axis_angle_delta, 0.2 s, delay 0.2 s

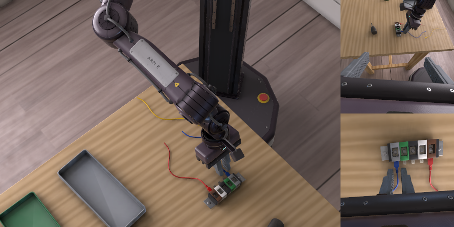R 539 107 22, 16 20 -97, 80 -60 0, 14. L 371 388 299, 49 -58 -65, -74 -67 5, 110. Camera 1154 157 1381, -48 -14 -87, -23 97 -3

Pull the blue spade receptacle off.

right position: 0.1 -0.2 -0.1; rotation: 0.02 -0.02 1.00 1.0; gripper: 0.0
left position: 0.0 0.0 0.0; rotation: 0.67 -0.74 0.00 0.1
